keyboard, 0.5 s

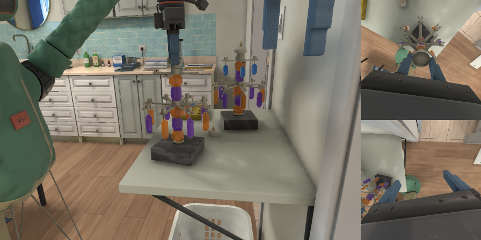R 145 20 367, 0 100 0, 9 0 -100, 110. L -19 68 701, 0 100 0, 15 0 -99, 44. Base. Camera 345, -1 32 95, 100 4 0

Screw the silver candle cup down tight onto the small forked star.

L> e63 x1
